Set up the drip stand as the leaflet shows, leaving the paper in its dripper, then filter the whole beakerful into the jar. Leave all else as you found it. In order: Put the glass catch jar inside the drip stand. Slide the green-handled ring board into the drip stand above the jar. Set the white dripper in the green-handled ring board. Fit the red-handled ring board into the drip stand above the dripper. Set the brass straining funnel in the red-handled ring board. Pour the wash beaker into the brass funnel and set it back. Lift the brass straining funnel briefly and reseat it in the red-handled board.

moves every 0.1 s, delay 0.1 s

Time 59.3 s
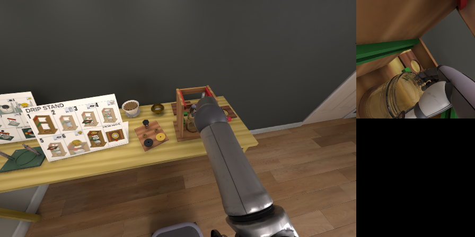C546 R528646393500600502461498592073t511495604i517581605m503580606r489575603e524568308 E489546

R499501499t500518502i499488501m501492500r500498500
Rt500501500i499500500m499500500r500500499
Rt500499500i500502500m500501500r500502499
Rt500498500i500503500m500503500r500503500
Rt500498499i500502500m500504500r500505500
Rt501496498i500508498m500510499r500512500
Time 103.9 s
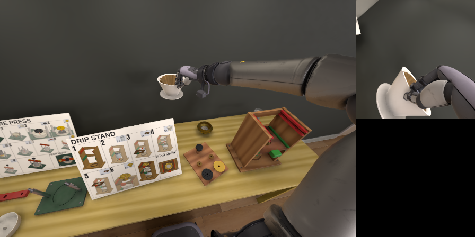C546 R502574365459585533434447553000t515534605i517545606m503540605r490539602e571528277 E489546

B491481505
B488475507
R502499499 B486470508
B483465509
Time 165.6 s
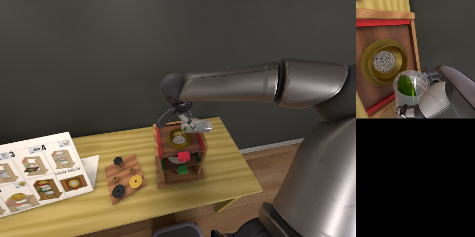C546 R515593326555581481471540587048t514509604i518569605m503570605r489566602e564530284 E489546

R498501499501500497500
R498501499500500497500
R498501499500500497500
R498500499500500497500
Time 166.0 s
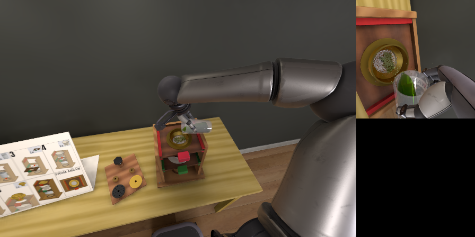C546 R514594326558579481472541587048t514509604i518569605m503570605r489566602e563529284 E489546

R498500499501500497500
R498500499501500497500
R498501499501500497500t501540487m500487498r501494499
R498501499501500497500
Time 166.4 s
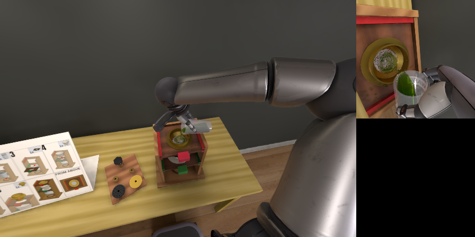C546 R514594326560578482474541587048t514509604i518569605m503570605r489566602e561529285 E489546

R498501499501500497500
R498500499501500497500
R498500499500500497500
R498500499500500497500
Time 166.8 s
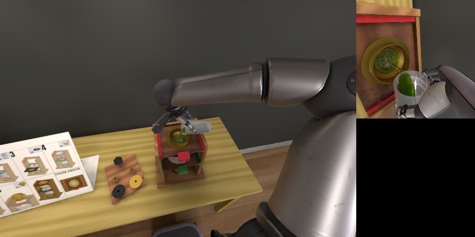C546 R514594326563576482475541588048t513509604i518569605m503570605r490566602e559528285 E489546

R498501499500500497500
hold
hold
hold
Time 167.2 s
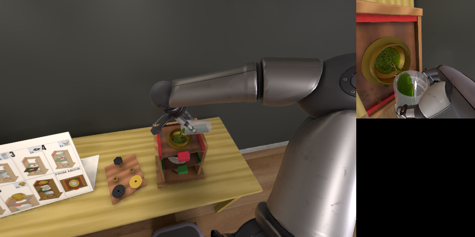C546 R514595326565574482476542588048t513509604i518569605m503570605r490566602e557528285 E489546

hold
hold
hold
hold
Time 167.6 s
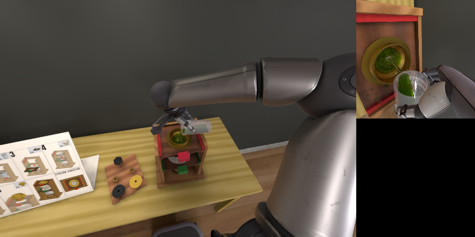C546 R514595326565574482476542588048t513509604i518569605m503570605r490566602e557528285 E489546

hold
R499499499501500499500
R499500499501499498500
R499500498501499497500
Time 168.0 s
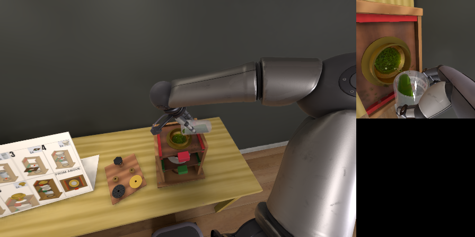C546 R514595326565574483476542588048t513509604i518569605m503570605r490566602e557528285 E489546

Rt500540487m501487497
R498501499500500497500e496502503
R498501499501500497500
R498501499501500496500
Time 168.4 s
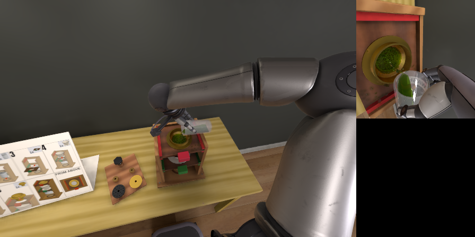C546 R514595326567572484477542588048t512509604i518569605m503570605r490566602e556527285 E489546

R498500499
R498500499501500496500
R498500499501500496500
R497500499501500496500
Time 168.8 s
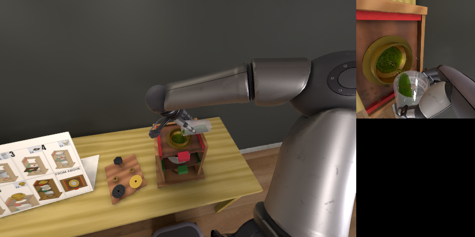C546 R514595326570570484478542588048t512509604i518569605m503570605r490566602e554527286 E489546

R497500499501500496500
R497500499501500496500
R498500499501500496500
R498499499501500496500
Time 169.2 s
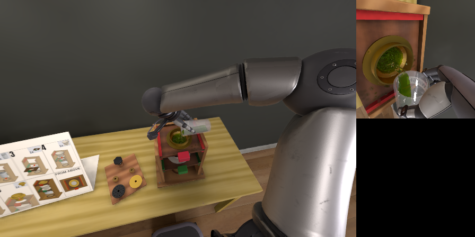C546 R513595326573567485480542589048t512509604i518569605m503570605r490566602e551527286 E489546

R498499499501500496500
R497499499501500495500
R497499498501500495500
R496499498501500494500t503540487i498476495
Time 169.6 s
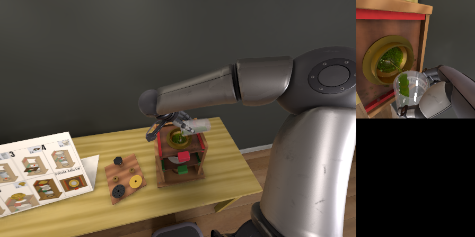C546 R513595326576563486482542589048t512509604i518569605m503570605r490566602e548527286 E489546

R496499498501500494500
R495499499501500493500
R495499499502500492500
R495498498502500491500
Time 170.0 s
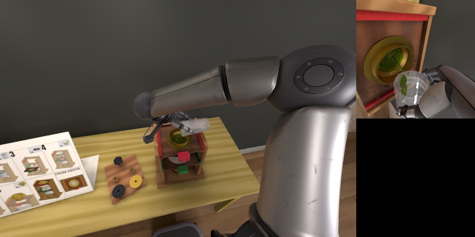C546 R512595325580558486485542590048t512509604i517570605m503570605r490566602e544526287 E489546

R495498498502500490500
R495498498502500491500e483502502
R495498498502500492500
R495498499501500493500
